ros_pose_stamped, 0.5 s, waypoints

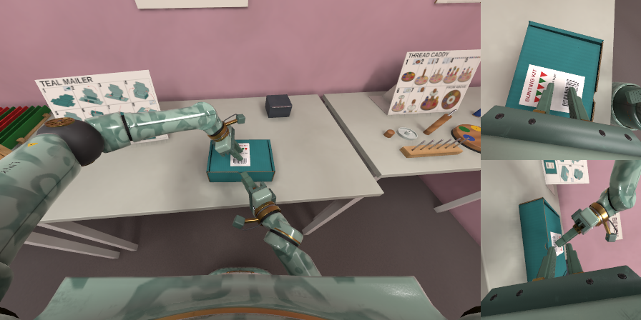R 403 -16 919, 89 42 -17, 15 8 99, 20. L 529 3 891, 1 -50 -87, -100 0 -1, 28. Base. Head 0 53. Camera 136 0 1374, 60 0 -80, 0 -100 0
right_pose: {position: {x: 0.4028, y: -0.0159, z: 0.9191}, orientation: {x: 0.409, y: 0.646, z: 0.542, w: 0.348}}
right_gripper: {position: 0.0202}
left_pose: {position: {x: 0.5286, y: 0.0030, z: 0.8915}, orientation: {x: 0.684, y: -0.683, z: 0.186, w: 0.179}}
left_gripper: {position: 0.0277}
base: {forward: 0.0000, left: 0.0000, turn_left: 0.000}
head: {pan: -0.002, tilt: 0.926}

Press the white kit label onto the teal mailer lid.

right_pose: {position: {x: 0.4003, y: -0.0380, z: 0.9353}, orientation: {x: 0.409, y: 0.646, z: 0.542, w: 0.347}}
right_gripper: {position: 0.0402}
left_pose: {position: {x: 0.5242, y: 0.0111, z: 0.9219}, orientation: {x: 0.683, y: -0.683, z: 0.187, w: 0.179}}
left_gripper: {position: 0.0397}
base: {forward: -0.0002, left: 0.0000, turn_left: 0.000}
